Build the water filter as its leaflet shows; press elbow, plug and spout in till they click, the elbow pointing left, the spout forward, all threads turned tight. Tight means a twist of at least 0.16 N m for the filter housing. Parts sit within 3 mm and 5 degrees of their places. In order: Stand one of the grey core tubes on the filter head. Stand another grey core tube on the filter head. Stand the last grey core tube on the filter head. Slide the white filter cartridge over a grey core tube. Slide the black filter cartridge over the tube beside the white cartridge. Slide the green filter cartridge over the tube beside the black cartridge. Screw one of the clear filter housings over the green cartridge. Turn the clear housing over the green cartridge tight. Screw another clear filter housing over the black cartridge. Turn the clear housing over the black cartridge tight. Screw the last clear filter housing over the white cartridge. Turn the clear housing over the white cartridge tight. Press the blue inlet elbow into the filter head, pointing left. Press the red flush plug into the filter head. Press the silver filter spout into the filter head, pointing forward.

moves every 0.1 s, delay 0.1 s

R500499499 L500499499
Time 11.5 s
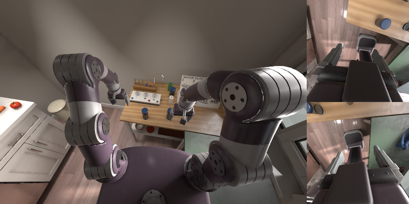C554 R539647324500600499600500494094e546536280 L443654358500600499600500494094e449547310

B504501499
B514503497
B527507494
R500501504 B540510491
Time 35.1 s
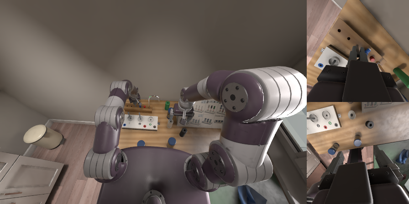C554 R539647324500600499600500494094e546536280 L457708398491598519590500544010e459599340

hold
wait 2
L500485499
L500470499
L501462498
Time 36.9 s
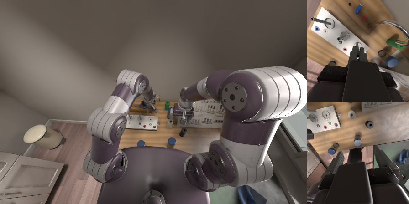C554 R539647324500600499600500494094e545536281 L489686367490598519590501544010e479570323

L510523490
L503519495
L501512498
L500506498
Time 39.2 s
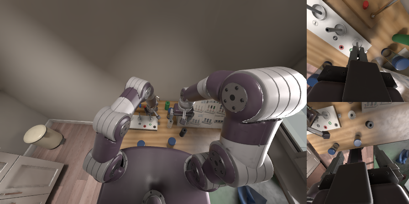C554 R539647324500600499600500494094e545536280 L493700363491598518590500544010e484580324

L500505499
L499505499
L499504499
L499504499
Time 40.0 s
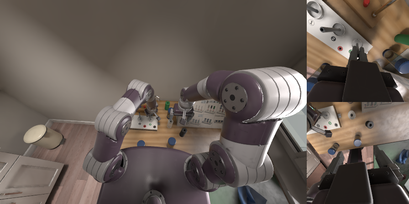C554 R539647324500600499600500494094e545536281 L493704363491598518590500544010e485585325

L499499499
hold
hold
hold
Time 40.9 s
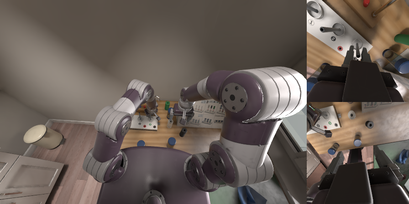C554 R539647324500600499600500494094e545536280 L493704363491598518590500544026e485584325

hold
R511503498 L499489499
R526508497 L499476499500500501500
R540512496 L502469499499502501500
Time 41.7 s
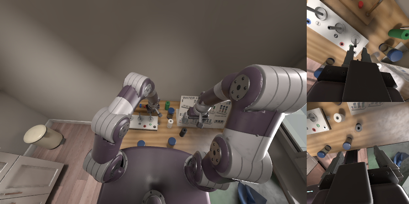C554 R565656323498600499600502494094e556539287 L499689361493599516593501536026e486572321

R554516495 L549496486494515498540
R554516495 L553503485494516498540
R553516496 L553508484493517498527
R546514496 L550513485493516498500
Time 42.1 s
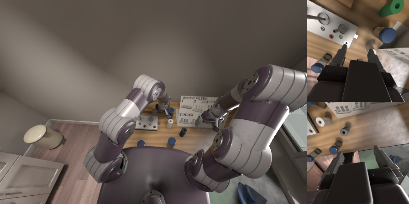C554 R587663322498600500600502494094e570545292 L520690356498600508599501514068e496576319

R534511496 L545517487494515499500
R519506497 L533520489495513499500
R507501498 L520521492496510499500
L509518496498506499500
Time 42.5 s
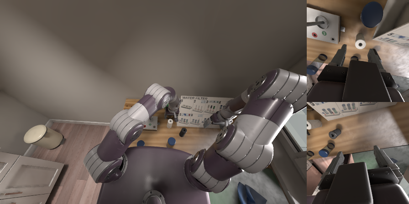C554 R596666321499600500600501494094e575548293 L534697352498600501600502497068e503584318

L502513498
L500508499
L500505499
hold
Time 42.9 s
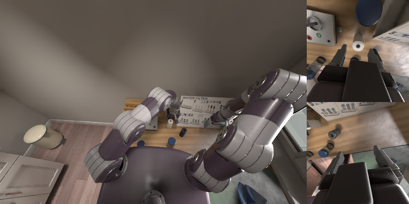C554 R597666321500600500600500494094e576548293 L536702351499600500600501494068e506590319

hold
hold
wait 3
R498498498 L498499499
hold
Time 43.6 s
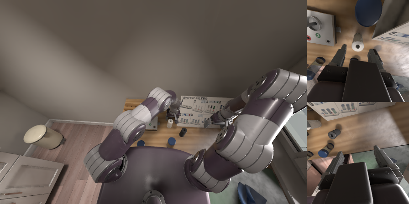C554 R597666321500600500600500494094e576548293 L536702351499600500600501494068e506591319

hold
hold
L499510499
L498521498500500499500
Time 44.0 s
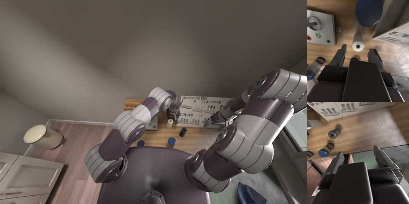C554 R597666321500600500600500494094e575548293 L536703351499600500600501494068e506592319

L498527498
L499527499
L499523499
L499516499
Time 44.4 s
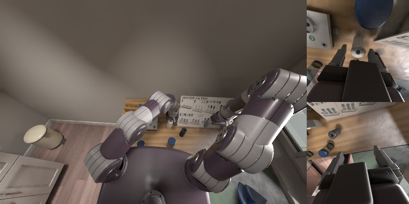C554 R596666321500600500600500494094e575548293 L535713351500600500600500494068e506600320

L499507499
hold
hold
L499499499500500500460
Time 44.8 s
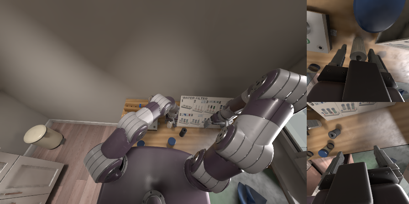C554 R596666321500600500600500494094e575548293 L535718351500600500600500494068e507604321

L499500499500500500460
L499500499500500500460
L499500499500500500490
L499500499500500500490
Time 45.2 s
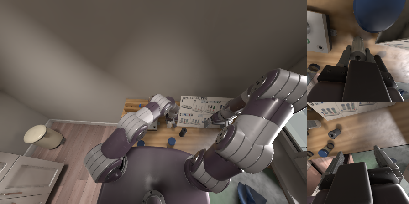C554 R596666321500600500600500494094e575548293 L535718351500600500600500494043e507604321

L499500499500500500490
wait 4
L495487500
L489474500
L479467501
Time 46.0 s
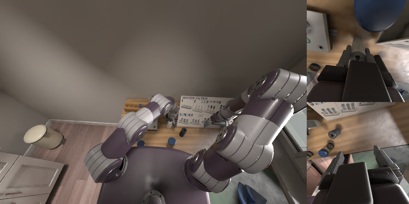C554 R596666321500600500600500494094e575548293 L535716351500600500600500494043e506602321

L467467501
L459468500
L455470499
L453471498
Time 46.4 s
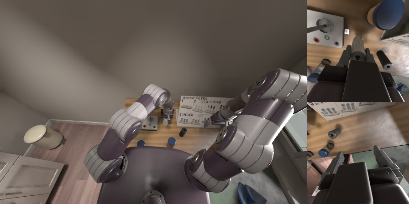C554 R596666321500600500600500494094e575548293 L521701352501600500600499494043e496582322

L452473496
L451475494
L450475493
L450476493
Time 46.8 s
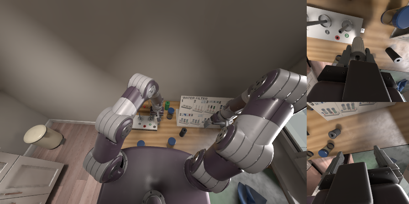C554 R597666321500600500600500494094e576548293 L501690350501600500600499494043e483569321

L450477494
L449478496
L448479499
L448479503
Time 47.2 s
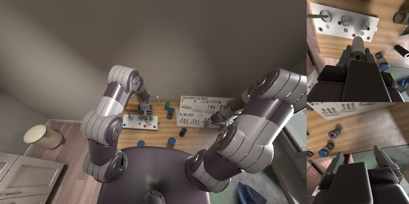C554 R597666321500600500600500494094e576548293 L483682348501600500600499494043e473562319

L449480508
L451482516
L454485522
L459489525
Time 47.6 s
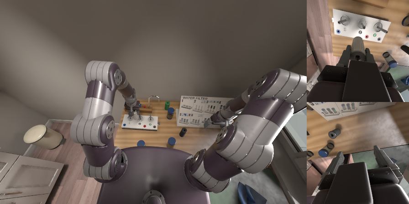C554 R597666321500600500600500494094e576548293 L463674352501600500600499494043e459556317

L465493526
L473499523
L481504517
L488507510
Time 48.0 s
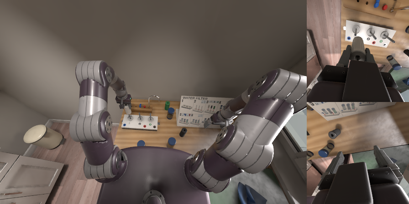C554 R597666321500600500600500494094e576548293 L448672363501600499600499494043e450560321

L494507504
L498505501
L499502500
hold
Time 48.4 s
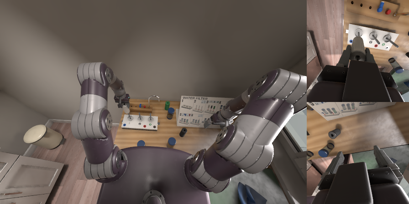C554 R597666320500600500600500494094e576548293 L446675365500600499600500494043e449562323

L500500499
hold
hold
hold
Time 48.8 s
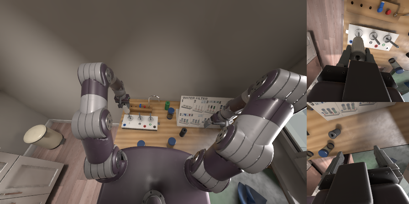C554 R597666321500600500600500494094e576548293 L446675365500600500600500494043e449562323

hold
hold
L500499499
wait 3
L502505500
L503512501
L502516500
